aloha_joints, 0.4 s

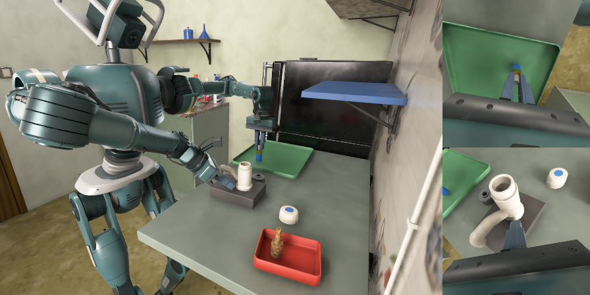R joints 98 10 -117 118 -150 47 -93, 385 121 950, 44 58 -68, 80 -60 1, 0. L joints 117 96 -118 125 -93 91 125, 312 410 973, 0 0 -100, -100 -10 0, 10. Torso joints 417. Base. Camera 756 -373 1308, -59 72 -36, 77 64 0
[2.047, 1.678, -2.060, 2.173, -1.619, 1.583, 2.177, 0.09, 1.703, 0.166, -2.038, 2.057, -2.619, 0.828, -1.620, 0.00, 0.417, 0.000, 0.000, 0.000]

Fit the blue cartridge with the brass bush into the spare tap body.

[2.103, 1.567, -1.931, 2.178, -1.469, 1.708, 2.288, 0.00, 1.690, 0.152, -2.059, 2.033, -2.594, 0.813, -1.631, 0.00, 0.416, 0.000, 0.000, 0.000]
